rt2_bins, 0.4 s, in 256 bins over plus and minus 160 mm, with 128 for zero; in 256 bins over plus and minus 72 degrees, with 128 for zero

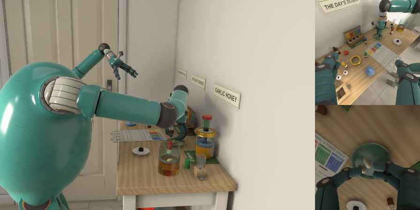R 539 -81 30, -4 8 -100, 43 -90 -9, 22, tips 0 -20 129, 12 19 131, -12 19 131. L 441 320 291, 39 -67 -63, -88 -47 -5, 126, tips 0 75 145, 12 -74 147, -12 -74 147. Base. Camera -82 -1032 466, 47 85 -23, 88 -47 4

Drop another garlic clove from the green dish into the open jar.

0 130 130 110 128 128 127 231 128 132 129 128 125 128 128 124 128 128 128 128 128 128 128 0 128 128 128 128 128 128 128 128 128 128 128 128
